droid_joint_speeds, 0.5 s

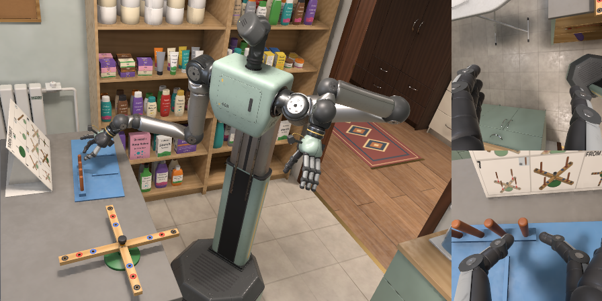R joints -4 -3 63 105 -36 -53 101, 395 -623 946, 58 -40 -71, -57 -82 0, 37, tips 0 -28 145, 23 102 129, 0 26 146, -23 102 129. L joints 39 111 2 144 -84 24 -168, 361 392 1350, 42 3 -91, -59 -75 -29, 126, tips 0 76 145, 23 -74 147, 0 -74 147, -23 -74 147. Torso joints 916. Base. Camera 1455 697 2151, -73 -39 -56, -55 82 14

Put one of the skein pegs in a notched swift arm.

[0.03, 0.06, -0.10, -0.18, 0.20, 0.09, -0.13, 0.77, 0.000, 0.004, 0.000, 0.000, 0.002, -0.001, 0.000, -0.005, 0.000, 0.000, 0.003, -0.001, 0.00, 0.00, 0.00, 0.00, 0.00, 0.00, 0.00, 0.00, 0.000, 0.000, 0.000, 0.000, 0.000, 0.000, 0.000, 0.000, 0.000, 0.000, 0.000, 0.000, 0.000, 0.000, 0.000, 0.000]
